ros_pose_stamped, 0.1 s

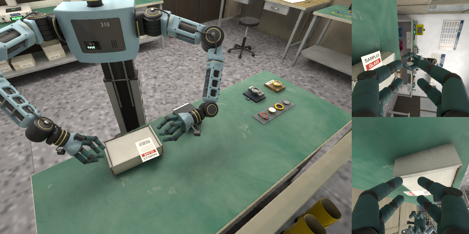R 502 -35 114, 0 65 -76, -100 -1 -1, 24, tips 19 -20 131, 19 20 131, -19 19 131, -19 -19 131. L 483 236 180, 37 -92 -14, 6 -12 99, 25, tips 19 20 131, 19 -21 131, -19 -20 131, -19 20 131. Base. Camera 973 234 752, -71 8 -70, 12 99 -1
right_pose: {position: {x: 0.5018, y: -0.0348, z: 0.1142}, orientation: {x: -0.667, y: 0.659, z: 0.244, w: 0.248}}
right_gripper: {position: 0.0238}
right_thumb: {thumb_x: 0.0189, thumb_y: -0.0201, thumb_z: 0.1310}
right_index: {index_x: 0.0186, index_y: 0.0198, index_z: 0.1312}
right_middle: {middle_x: -0.0186, middle_y: 0.0195, middle_z: 0.1306}
right_ring: {ring_x: -0.0186, ring_y: -0.0194, ring_z: 0.1314}
left_pose: {position: {x: 0.4825, y: 0.2361, z: 0.1798}, orientation: {x: 0.739, y: 0.146, z: 0.125, w: 0.645}}
left_gripper: {position: 0.0246}
left_thumb: {thumb_x: 0.0189, thumb_y: 0.0202, thumb_z: 0.1309}
left_index: {index_x: 0.0186, index_y: -0.0206, index_z: 0.1310}
left_middle: {middle_x: -0.0186, middle_y: -0.0204, middle_z: 0.1306}
left_ring: {ring_x: -0.0186, ring_y: 0.0203, ring_z: 0.1310}
base: {forward: 0.0000, left: 0.0000, turn_left: 0.000}

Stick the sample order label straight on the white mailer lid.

right_pose: {position: {x: 0.5015, y: -0.0350, z: 0.1144}, orientation: {x: -0.667, y: 0.659, z: 0.244, w: 0.248}}
right_gripper: {position: 0.0235}
right_thumb: {thumb_x: 0.0189, thumb_y: -0.0199, thumb_z: 0.1309}
right_index: {index_x: 0.0186, index_y: 0.0197, index_z: 0.1312}
right_middle: {middle_x: -0.0186, middle_y: 0.0190, middle_z: 0.1307}
right_ring: {ring_x: -0.0186, ring_y: -0.0197, ring_z: 0.1315}
left_pose: {position: {x: 0.4822, y: 0.2360, z: 0.1797}, orientation: {x: 0.739, y: 0.146, z: 0.125, w: 0.645}}
left_thumb: {thumb_x: 0.0189, thumb_y: 0.0207, thumb_z: 0.1306}
left_index: {index_x: 0.0186, index_y: -0.0209, index_z: 0.1310}
left_middle: {middle_x: -0.0186, middle_y: -0.0209, middle_z: 0.1307}
left_ring: {ring_x: -0.0186, ring_y: 0.0209, ring_z: 0.1311}
base: {forward: 0.0060, left: 0.0182, turn_left: -0.080}
